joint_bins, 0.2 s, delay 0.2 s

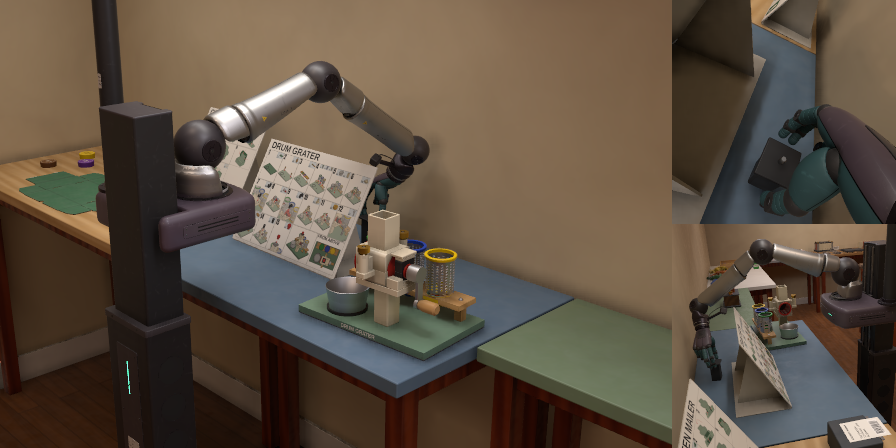R joints 6 73 -7 53 46 72 -106, 637 31 964, -20 3 -98, 18 98 0, 67, tips 15 6 124, 24 87 125, 6 87 126, -10 40 66, -21 39 59. Torso joints 849. Base. Camera -1077 -1640 1759, 65 69 -32, 73 -69 0

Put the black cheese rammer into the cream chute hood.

128 128 128 128 128 128 128 151 128 133 128 128 124 128 128 124 128 128 128 128 128 128 128 128 128 128 128
